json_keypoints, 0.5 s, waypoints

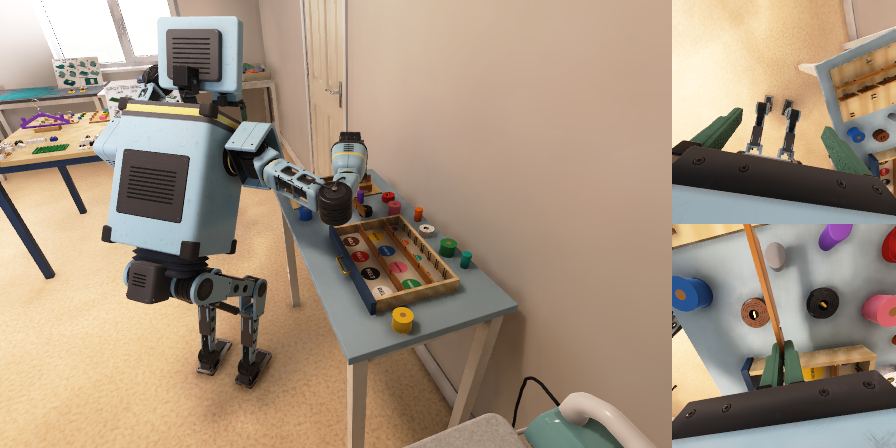R 248 -516 104, -1 0 -100, 63 -78 0, 4. L 366 16 303, 0 0 -100, 0 -100 0, 110. Base. Camera -846 -826 720, 80 27 -54, 31 -95 -2
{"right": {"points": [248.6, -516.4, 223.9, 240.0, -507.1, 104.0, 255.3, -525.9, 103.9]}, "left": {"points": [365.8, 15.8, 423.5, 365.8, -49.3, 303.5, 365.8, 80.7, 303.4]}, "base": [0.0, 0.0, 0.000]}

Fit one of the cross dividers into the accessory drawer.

{"right": {"points": [197.3, -573.4, 223.4, 186.8, -571.1, 103.5, 206.1, -576.1, 103.3]}, "left": {"points": [366.0, 16.0, 423.4, 366.1, -49.0, 303.4, 366.0, 81.0, 303.4]}, "base": [0.0, 0.1, 0.000]}
